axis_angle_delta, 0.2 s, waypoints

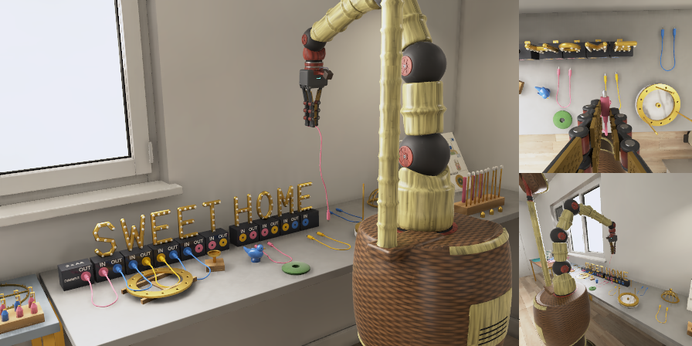R 578 -72 445, 5 0 -100, 1 -100 0, 11. Base. Camera -816 1037 671, 82 -52 -22, -54 -84 -3

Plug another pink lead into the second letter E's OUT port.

position: 4.0 11.0 1.7; rotation: 0.54 0.03 0.84 0.4; gripper: 0.0
base: 0.0 0.0 0.0
